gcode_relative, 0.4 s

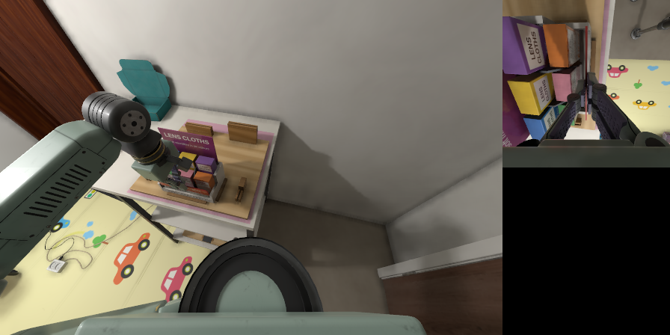R 504 207 96, 13 -4 -99, -96 25 -14, 2. Base. Camera 232 0 502, 63 0 -78, 0 -100 0

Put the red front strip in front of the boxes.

G91 G1 X3.3 Y-0.9 Z-14.1 A0.0 B0.0 C0.0 S0.0
